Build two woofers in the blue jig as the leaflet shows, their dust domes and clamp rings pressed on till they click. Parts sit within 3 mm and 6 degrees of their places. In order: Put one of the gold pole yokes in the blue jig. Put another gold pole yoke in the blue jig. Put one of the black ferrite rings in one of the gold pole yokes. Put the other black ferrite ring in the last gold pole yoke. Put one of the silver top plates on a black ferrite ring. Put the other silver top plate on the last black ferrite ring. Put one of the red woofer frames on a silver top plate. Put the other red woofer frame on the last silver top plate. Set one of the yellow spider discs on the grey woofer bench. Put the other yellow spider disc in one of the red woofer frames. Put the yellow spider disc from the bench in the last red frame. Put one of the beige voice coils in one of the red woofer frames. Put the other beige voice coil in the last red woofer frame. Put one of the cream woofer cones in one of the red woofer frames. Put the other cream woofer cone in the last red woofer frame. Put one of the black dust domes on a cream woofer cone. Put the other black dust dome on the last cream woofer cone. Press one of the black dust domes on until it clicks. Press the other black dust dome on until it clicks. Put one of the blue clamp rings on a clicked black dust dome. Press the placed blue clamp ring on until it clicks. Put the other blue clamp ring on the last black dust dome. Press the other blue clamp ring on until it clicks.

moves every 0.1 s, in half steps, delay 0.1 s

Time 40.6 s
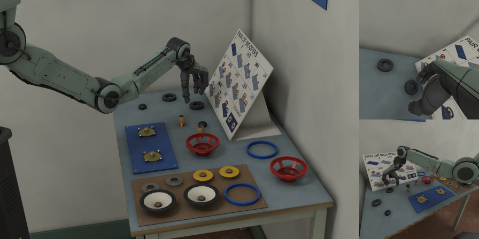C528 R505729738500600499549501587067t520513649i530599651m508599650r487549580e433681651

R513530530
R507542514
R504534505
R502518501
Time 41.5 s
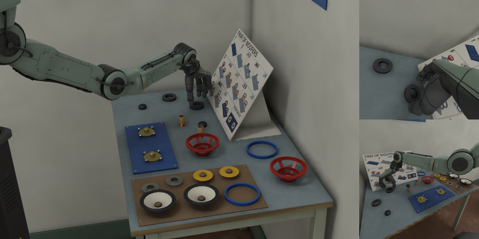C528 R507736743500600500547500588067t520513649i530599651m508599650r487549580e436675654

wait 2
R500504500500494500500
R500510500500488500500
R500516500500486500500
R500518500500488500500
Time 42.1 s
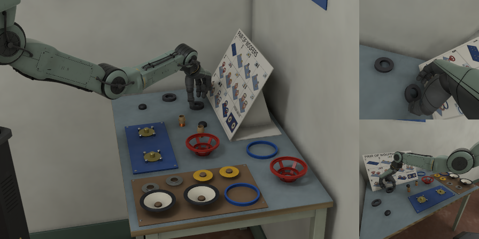C528 R507738743500600500542500591067t520513649i530599651m508599650r487549580e438673654

R500518500
R497518501500498500500
hold
R500502500
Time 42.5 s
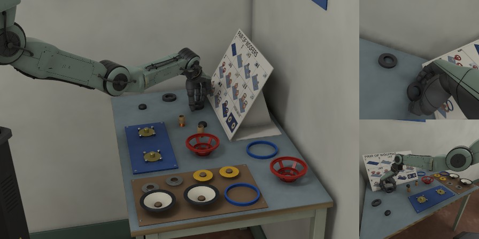C528 R507742743500600500538500593067t520513649i530599651m508599650r487549580e439672654

R500500500
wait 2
Rt500506500i500497500m500496500
Rt500507500i500496500m500495500
Ri500496500m500495500
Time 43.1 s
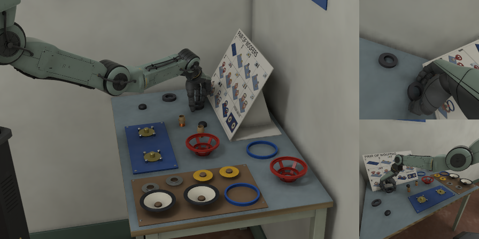C528 R507742743500600500538500593060t520517649i530596651m508596650r487549580e439672654

Rt500505500i500495500m500495500
Rt500499500i500494500m500495500
Ri500494500m500495500
Rt500501499i500498499m500499499
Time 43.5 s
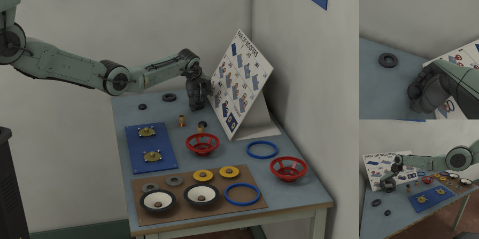C528 R507742743500600500538500593054t519517649i530590651m508590650r487549580e439672654

Rt500509499i500498499m500499499r500500499
Rt501514498i500497499m500497499r500500496
Rt501515498i500494499m500495499
Rm500494499r500500496
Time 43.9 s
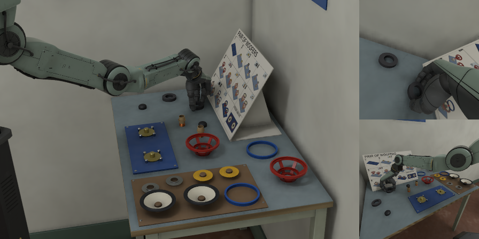C528 R507742743500600500538500593051t520521649i531591650m508592650r487549576e439672654

Ri499493499m500493498r500500497
Rr500500497
Ri499493499r500501497
hold
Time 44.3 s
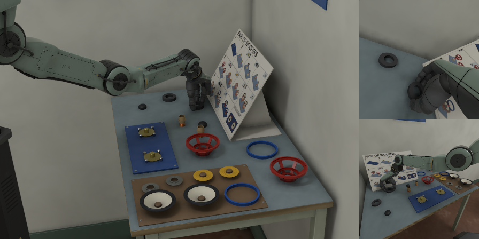C528 R507742743500600500538500593051t520521649i531591650m508591649r487549572e439672654

R500494500m500494499r500501497
R500482500
R496466495r500501497
R489450488500498500500
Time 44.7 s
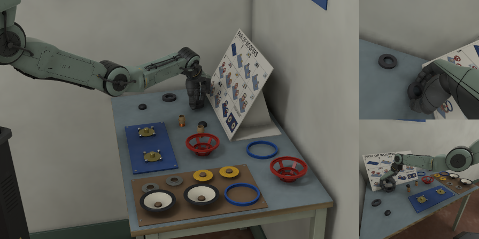C528 R506737742500600500537500593051t520521649i531591650m508591650r486550569e438674654

R477452473500492500500
R463470459500486500500
R453488448499482502500
R447494439499480502500
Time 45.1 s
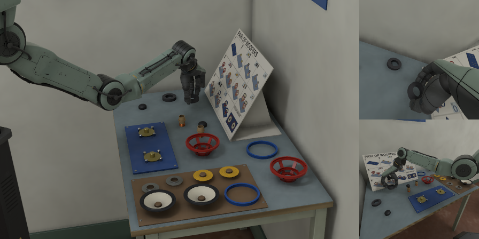C528 R498731733501600500527500596051t520521649i531591650m508591650r486551568e432685646

R440492431499480502500
R434492425499478502500
R433490424499476502500r500501499
R433490424498476503500
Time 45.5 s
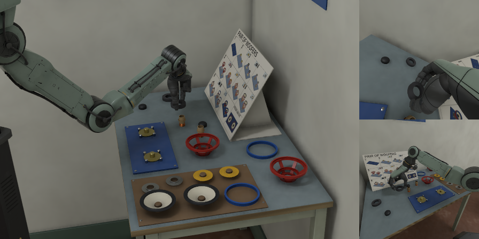C528 R484728716501600501511499599051t520521649i531591650m508591650r486551567e423698635

R433492424498476503500
R433492424499476502500
R434492423499476502500
R433490424498476503500
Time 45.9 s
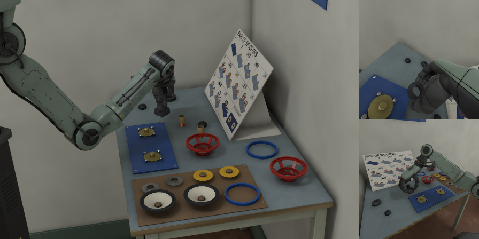C528 R469726700501600501493499600051t520521649i531591650m508591650r486552567e414706624

R436492427498478503500
R453506445498484503500
R474526471498490503500
R491530489
